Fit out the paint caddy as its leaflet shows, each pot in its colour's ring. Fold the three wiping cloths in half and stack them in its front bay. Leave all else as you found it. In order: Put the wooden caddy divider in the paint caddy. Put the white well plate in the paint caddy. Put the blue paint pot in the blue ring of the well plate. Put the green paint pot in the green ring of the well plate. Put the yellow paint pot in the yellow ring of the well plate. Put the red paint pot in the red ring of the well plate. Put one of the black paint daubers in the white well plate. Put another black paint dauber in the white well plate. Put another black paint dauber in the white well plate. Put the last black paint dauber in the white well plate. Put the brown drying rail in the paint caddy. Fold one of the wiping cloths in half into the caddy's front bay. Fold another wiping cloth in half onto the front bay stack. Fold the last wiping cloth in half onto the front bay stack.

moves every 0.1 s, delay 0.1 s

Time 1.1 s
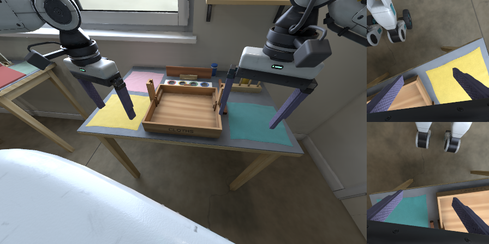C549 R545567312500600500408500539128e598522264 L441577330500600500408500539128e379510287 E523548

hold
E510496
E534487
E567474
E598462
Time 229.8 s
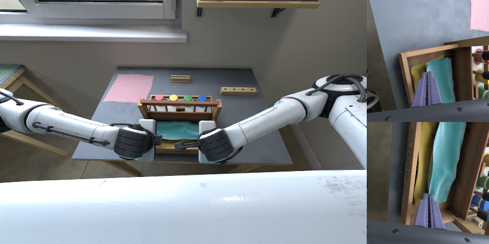C558 R519627305502591542502458591002e588553299 L471627307501591542503458591002e397551289 E498558

R500502495490500501500 L500502495490500500500
R500502495490500500500 L500502495490500500500
R500502495490500500500 L500502495490500500500
R500503496490500500500 L500503496490500501500
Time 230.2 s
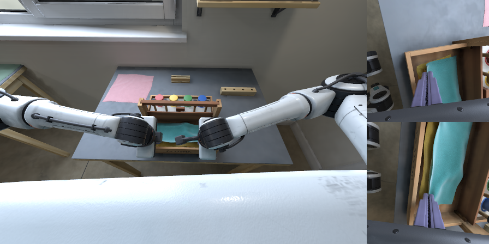C558 R519628303501596528503472596002e591552299 L471628304501596528503472596002e397550289 E498558

R500503496491500500500 L499503496492500501500
R500502497493500501500 L500502497493500500500e501495502
R500502497494500501500 L500501497494500500500
R500502497495500500500 L500501497495500500500
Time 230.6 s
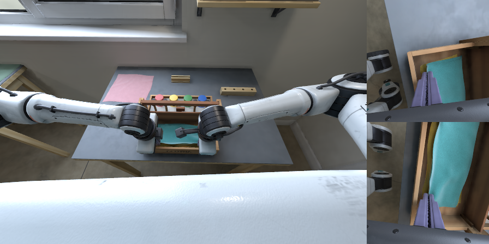C558 R519629301500599516503484599002e593552298 L471629303501599516503484599002e397548290 E498558

R500501499497500500500 L500501499497500500500
R499500500
hold
hold
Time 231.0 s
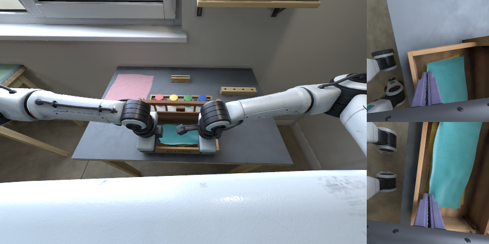C558 R519630301500599512503488599002e593552298 L471630302500599512503488599002e397548290 E498558

R500500499500500500515 L500500500500500500514
R500500499500500500512 L500500500500500500512
hold
hold
hold
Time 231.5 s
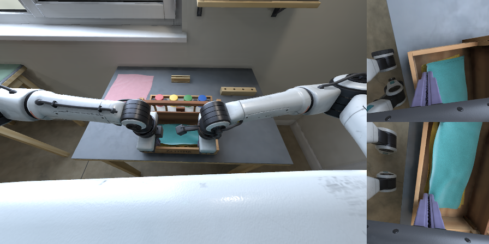C558 R519630301500599512503488599014e593552298 L471630302500599512503488599011e397548290 E498558

hold
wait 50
L500499500
R500496501 L500496500
R500492501499500499500 L500493501
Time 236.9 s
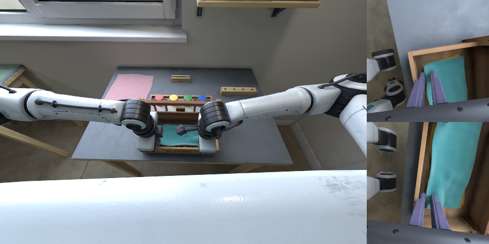C558 R519629301500599512503488599014e593551298 L471629302500599512503488599014e397547290 E498558

R501489501 L500489501499500500500
R501486502499500500500 L500485501498500500500
R500480502 L500480502
R500475502498500500500 L500476503498500500500
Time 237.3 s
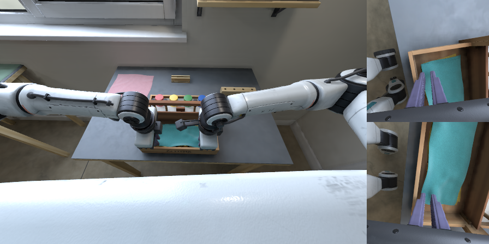C558 R519622301500599511503489599014e593548299 L471622303501599511503489599014e397544290 E498558

R500472503 L500472503
R500470504498500500500 L500470503498500500500
R500471503497500500500 L500471503497500501500
R500474503 L500474503
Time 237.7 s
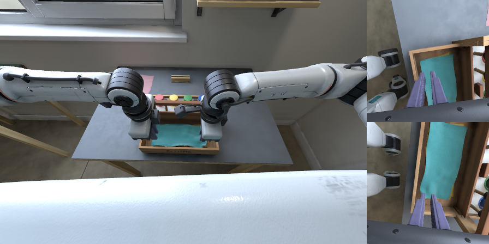C558 R519609303500600507503493600014e594541299 L471609304500600507503493600014e396538291 E498558

R501478503498500499500 L500478502498500500500
R500482502 L500482502
R500489501 L500490502
hold
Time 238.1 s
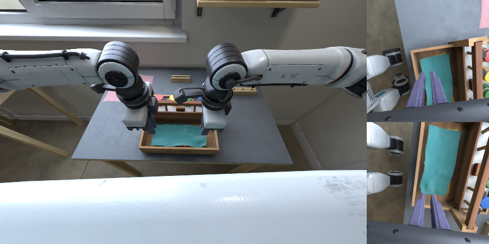C558 R519601304501600506503494600014e593537300 L471601305500600505503495600014e397534291 E498558

hold
hold
L492500500499498500540
L483499500499495499540e484497489
L476498501499493499540e477497484
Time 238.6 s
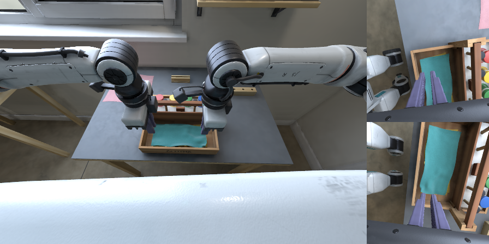C558 R519601304501600506503494600014e593537300 L469601305500600504501495600014e393534289 E498558

L469498502499491499540e473499478
L462498502499489498540e468501471
L457497503499488498540e468499464
L456498506499486498540
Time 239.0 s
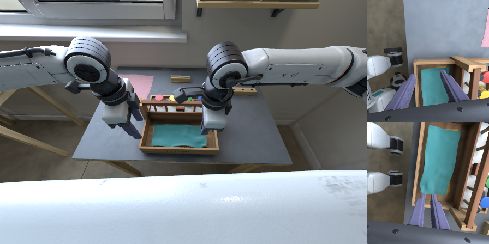C558 R519602303501600505503495600014e593537300 L454601306503600503486497599082e380533276 E498558

L458500510499485498528
L463502514500484498500
L468504519501483498500
L474506523501483498500
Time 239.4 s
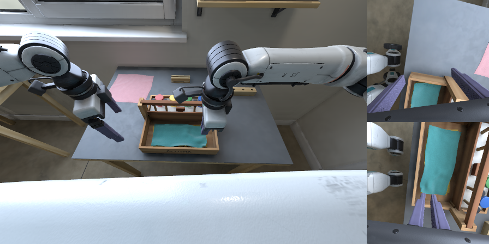C558 R519601304501600506503494600014e594537300 L436601311506600504462499593120e371534263 E498558

L479507526501483499500
L483509529502483499500
L487510531503483498500
L490510531503483498500
